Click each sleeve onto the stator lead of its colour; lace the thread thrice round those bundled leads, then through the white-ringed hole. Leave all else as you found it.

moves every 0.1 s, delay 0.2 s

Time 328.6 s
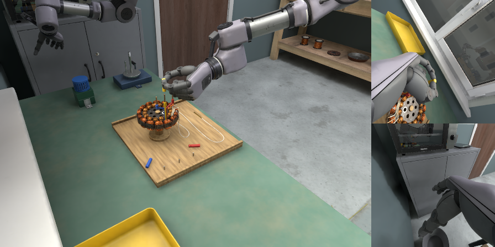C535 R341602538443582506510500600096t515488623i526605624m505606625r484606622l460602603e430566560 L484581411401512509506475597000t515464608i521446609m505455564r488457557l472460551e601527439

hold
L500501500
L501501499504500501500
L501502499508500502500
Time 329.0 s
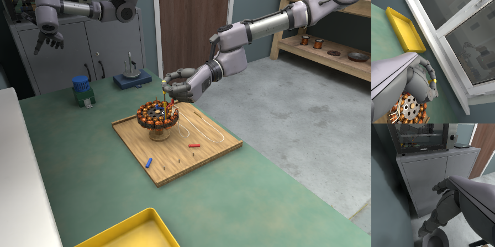C535 R341602538443582506510500600096t515488623i526605624m505606625r484606622l460602603e430566560 L484582412401512510507474596000t515464608i521446609m505456566r488458559l472461553e600527439

L500503499
L500505500
L500506501
L500506500
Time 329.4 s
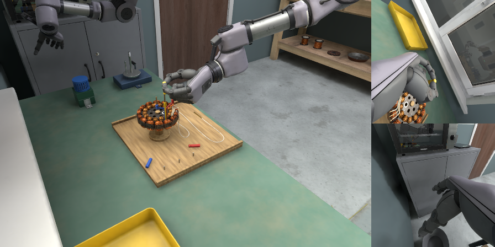C535 R341602538443582506510500600096t515488623i526605624m505606625r484606622l460602603e430566560 L484583411401509511507467594000t515464608i521446609m505456566r488458559l472461553e600527438

L500506500
L500506499
L500506500
L500506500
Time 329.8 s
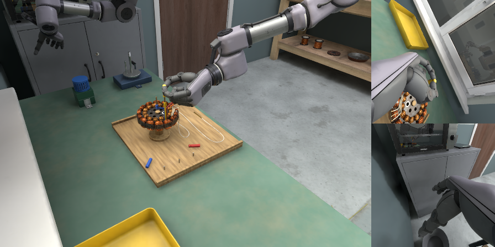C535 R341602538443582506510500600096t515488623i526605624m505606625r484606622l460602603e430566561 L484585411401509511507467594000t515464608i521446609m505456566r488458559l472461553e600529441

L500506500
L500506500
hold
hold
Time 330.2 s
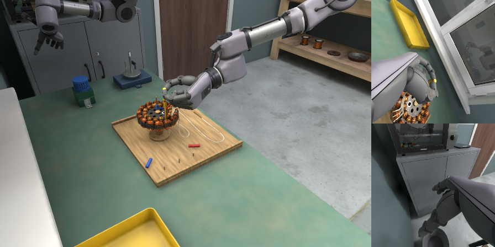C535 R341602538443582506510500600096t515488623i526605624m505606625r484606622l460602603e430566561 L484587411401509511507467594000t515464608i521446609m505456566r488458559l472461553e599532445

hold
hold
hold
Lt501499500i500502499
